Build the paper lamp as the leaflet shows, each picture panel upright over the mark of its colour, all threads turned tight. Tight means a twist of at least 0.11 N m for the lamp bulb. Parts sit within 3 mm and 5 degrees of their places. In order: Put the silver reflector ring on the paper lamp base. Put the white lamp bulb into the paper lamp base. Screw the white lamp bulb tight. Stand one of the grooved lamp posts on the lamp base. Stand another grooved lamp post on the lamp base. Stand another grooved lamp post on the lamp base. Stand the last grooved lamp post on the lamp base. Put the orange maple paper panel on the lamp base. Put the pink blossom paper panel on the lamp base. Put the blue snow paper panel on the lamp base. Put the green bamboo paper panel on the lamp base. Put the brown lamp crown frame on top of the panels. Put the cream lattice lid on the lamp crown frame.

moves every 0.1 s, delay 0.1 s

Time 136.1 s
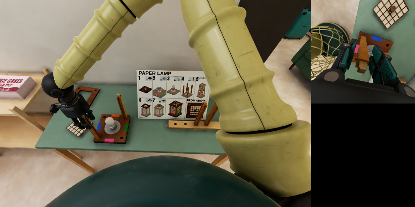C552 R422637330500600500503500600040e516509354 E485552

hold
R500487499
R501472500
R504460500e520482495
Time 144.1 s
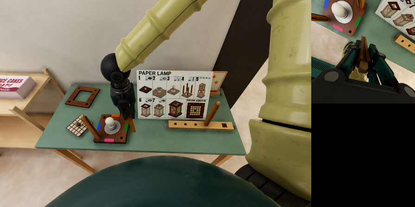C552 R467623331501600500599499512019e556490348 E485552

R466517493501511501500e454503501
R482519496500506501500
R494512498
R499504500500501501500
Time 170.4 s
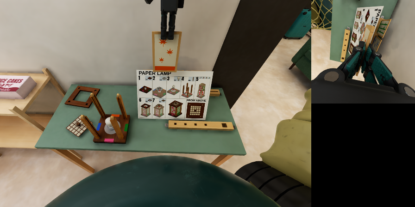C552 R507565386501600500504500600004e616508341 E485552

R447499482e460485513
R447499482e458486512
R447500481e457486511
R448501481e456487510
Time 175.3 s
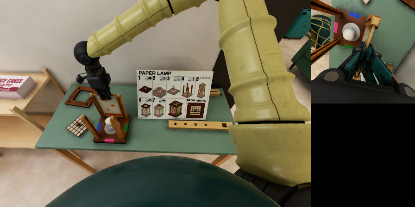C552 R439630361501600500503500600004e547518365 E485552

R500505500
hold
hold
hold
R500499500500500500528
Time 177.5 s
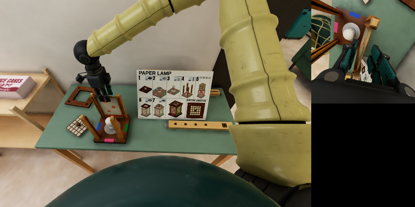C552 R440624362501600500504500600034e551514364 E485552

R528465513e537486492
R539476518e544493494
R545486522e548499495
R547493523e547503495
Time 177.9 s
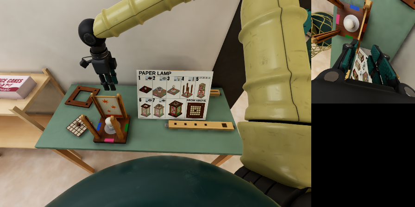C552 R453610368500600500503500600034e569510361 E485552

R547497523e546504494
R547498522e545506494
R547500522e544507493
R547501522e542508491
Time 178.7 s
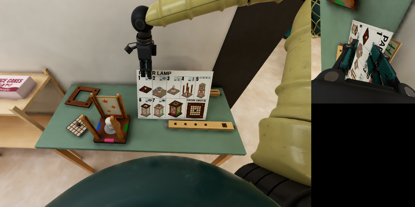C552 R495609388500600500503500600034e607517353 E485552

R547500523e536511486
R546500522500500500500e533512486
R546500522e532512485
R547499522e530512485
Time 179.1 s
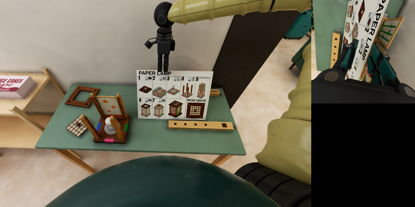C552 R515608399500600500503500600034e623523346 E485552

R547499522e528512485
R546499522e526512486
R546500523e523512487
R546501522e522512487
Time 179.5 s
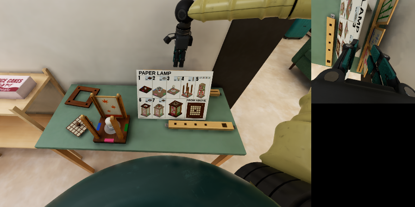C552 R536608409500600500503500600034e635529340 E485552

R545505522e520513488
R544510521e517514490
R540519519e514515493
R534526516e511516496
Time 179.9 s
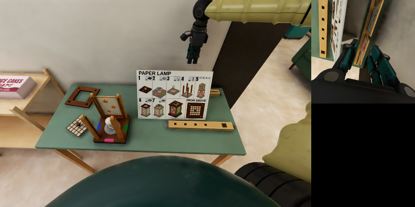C552 R556612418500600500504500600034e643535336 E485552

R521528510
R509525504
R501513501
R499503500
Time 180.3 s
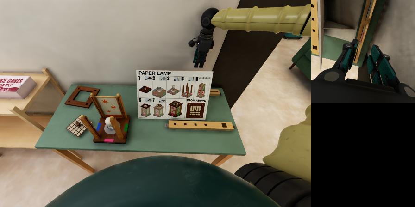C552 R564623422500600499504501600034e644539336 E485552

hold
hold
hold
hold
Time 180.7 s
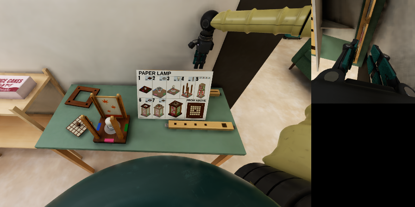C552 R564623422500600500504500600034e644539336 E485552

hold
R498499499
hold
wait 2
R499507495
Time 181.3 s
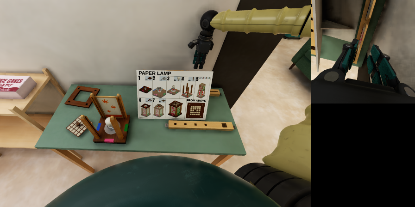C552 R564623422500600500504500600034e644539336 E485552

R498515492
R498524492
R499528495e501511503
R499525498
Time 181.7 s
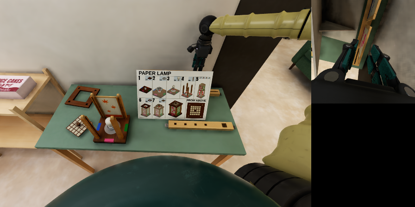C552 R563631420500600500504500600034e644542337 E485552

R499518499
R499508499
hold
hold
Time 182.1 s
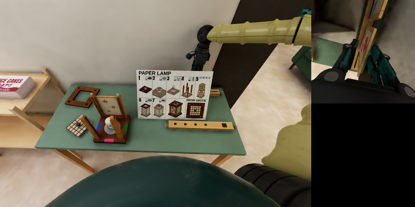C552 R563637419500600500504500600034e644543337 E485552

hold
R500500500
hold
hold
R500499500500500500466
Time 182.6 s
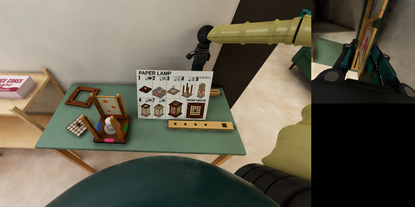C552 R564637419500600500504500600034e644543337 E485552

hold
hold
hold
hold
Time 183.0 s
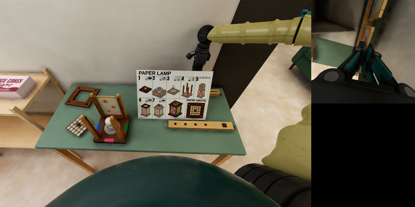C552 R564637420500600500504500600004e644543337 E485552

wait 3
R499486499
R499471500
R499457500e504489492
R499450499e503488492
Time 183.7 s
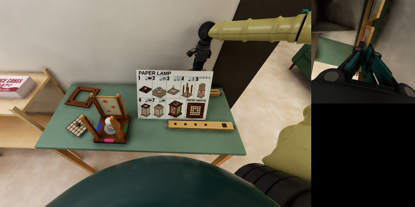C552 R564629420500600500504500600004e645540335 E485552

R499446500e502485492
R499445500e500484493
R499445500e498483494
R499445500e497482494
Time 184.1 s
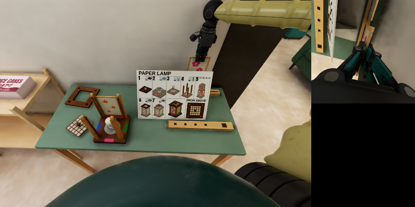C552 R564606419500600500504500600004e646534331 E485552

R497445499e495480495
R495445497e494481496
R488448492e493481497
R480452487e491480498
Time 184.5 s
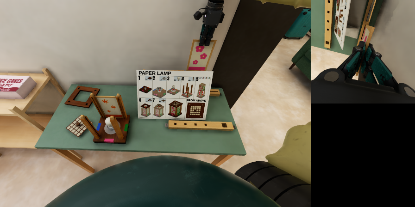C552 R562582418500600500504500600004e644525329 E485552

R471461481e488479500
R464470475e488481501
R459481471e487483502
R457490469e486484503
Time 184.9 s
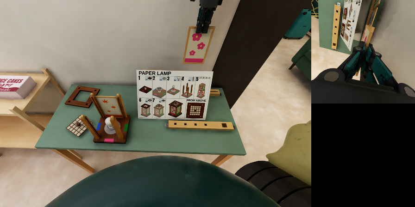C552 R549567409500600500504500600004e639517329 E485552

R455496469e484485505
R454498468e483485506
R455499468e482485506
R455500468e480484506
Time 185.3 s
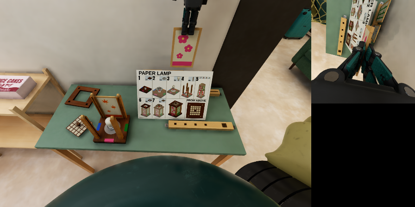C552 R530565395501600500503500600004e631510332 E485552

R455500468e477484507
R454499468e475483507
R454499468e473482507
R455499468e471483507
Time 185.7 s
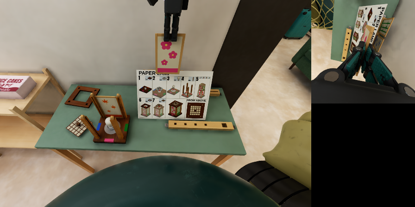C552 R511565381501600500503500600004e620502334 E485552

R455500468e470483507
R455500468e467482507
R455500468e465482506
R454500468e463483505
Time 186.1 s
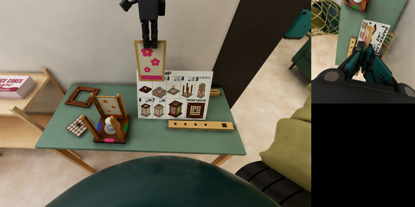C552 R492565367501600500503500600004e605494337 E485552

R454499468e461484505
R455499468e460484504
R455500468e459485503
R455500468e457486501
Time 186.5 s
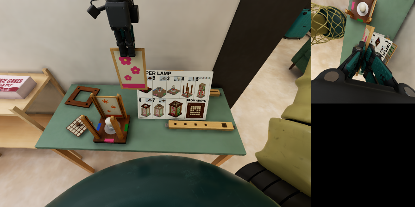C552 R472564353501600500503500600004e588486338 E485552

R454500469e456486500
R454500468e455487499
R454502468e454489498
R456506469e455492497
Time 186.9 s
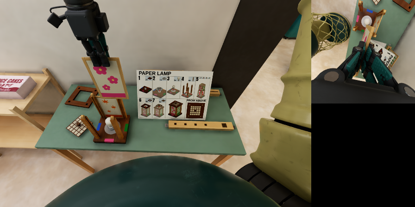C552 R453565339501600500503500600004e568480338 E485552

R462513474e459496499
R470519480500500501500e466500501
R484521489e479503503
R495519497e491504505
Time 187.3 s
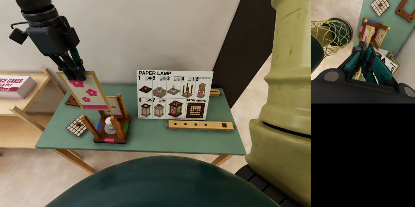C552 R439571329501600500503500600004e553479337 E485552

R500511501e498503504
R501504500e499502502
hold
hold
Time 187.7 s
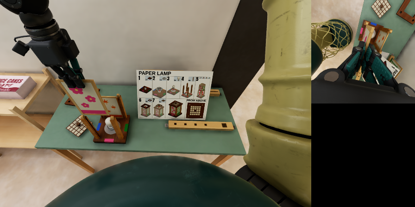C552 R438575329500600500503500600004e552480338 E485552

R500500500
R500503501
R499505500
R499505499
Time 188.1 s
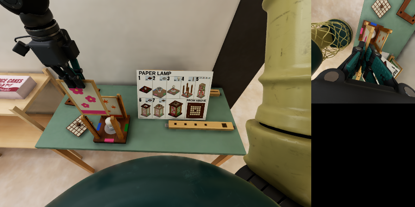C552 R438576329500600500503500600004e552480339 E485552

R499505500
R500505500
R500506500
R500506500
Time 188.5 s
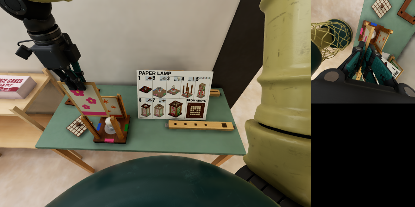C552 R438578329500600500503500600004e551481339 E485552

R500505500
R500505500
R500506500
R500506500
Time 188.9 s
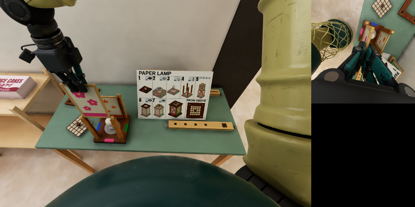C552 R438581329500600500503500600004e551481340 E485552

R499505499
R500504499
hold
R500501500
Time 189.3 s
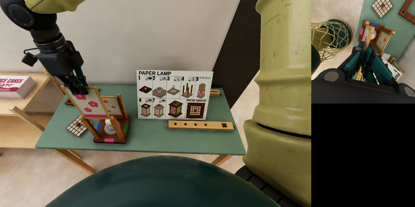C552 R438583329500600500503500600004e550482340 E485552

hold
hold
R500511499e496505505
R500524499e492509508
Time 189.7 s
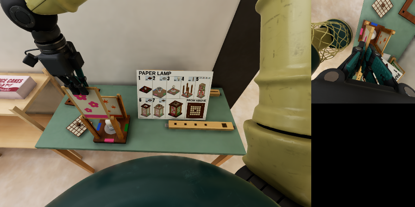C552 R438585329500600500503500600004e549483341 E485552

R500534500e489511509
R500538501e486511509
R500540500e484511509
R500541499e483512508
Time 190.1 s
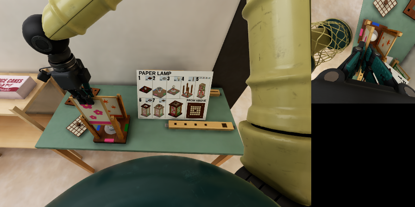C552 R438601329500600500503500600004e543487345 E485552

R500540499e483513508
R500540500e482514509
R500540500e481514508
R501539499e481514507
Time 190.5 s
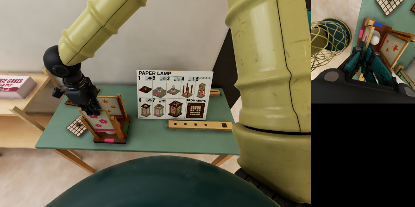C552 R438619329500600500503500600004e535493349 E485552

R501531499e484511505
R500523500e488509505
R500515500e491507503
R500510500e495504501
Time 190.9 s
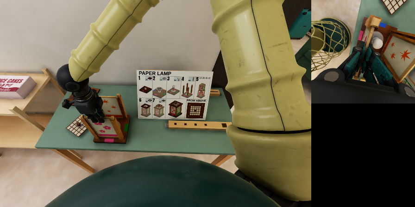C552 R438630329500600500503500600004e530498351 E485552

Re497502500
hold
R500500500
hold
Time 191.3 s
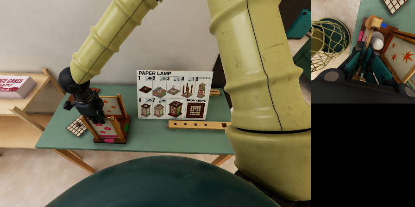C552 R438632329500600500503500600004e529498351 E485552

R500500500500500500528
hold
hold
hold
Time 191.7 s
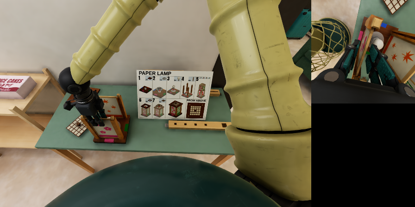C552 R438632329500600500503500600034e529498351 E485552

hold
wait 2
R499487500
R500472501e515490495
R507461506e528487495
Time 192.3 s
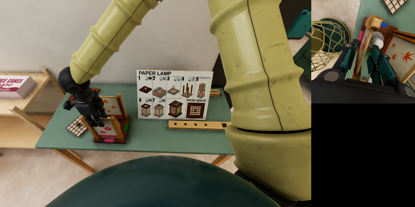C552 R438628329500600500503500600034e533496350 E485552

R514458513e537487496
R524466524e544492499
R531477532e548498502
R536487536e548504504
